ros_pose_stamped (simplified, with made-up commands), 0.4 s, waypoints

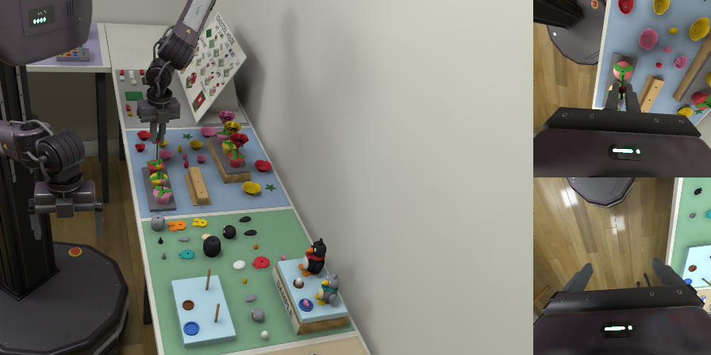R 389 -224 174, 0 0 -100, 71 71 0, 110. L 264 221 141, 0 -1 -100, 54 84 -1, 11. Base. Camera 1048 -773 975, -32 74 -59, 85 49 16
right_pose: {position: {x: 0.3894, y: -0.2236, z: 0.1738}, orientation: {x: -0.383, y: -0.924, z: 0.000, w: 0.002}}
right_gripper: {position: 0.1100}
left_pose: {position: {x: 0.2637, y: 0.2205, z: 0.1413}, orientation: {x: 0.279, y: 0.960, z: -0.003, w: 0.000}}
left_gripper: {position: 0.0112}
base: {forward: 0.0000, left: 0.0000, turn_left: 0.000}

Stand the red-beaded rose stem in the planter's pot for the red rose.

right_pose: {position: {x: 0.3891, y: -0.2236, z: 0.1740}, orientation: {x: -0.383, y: -0.924, z: 0.000, w: 0.002}}
left_pose: {position: {x: 0.2603, y: 0.2225, z: 0.1365}, orientation: {x: 0.279, y: 0.960, z: -0.003, w: 0.001}}
left_gripper: {position: 0.0085}
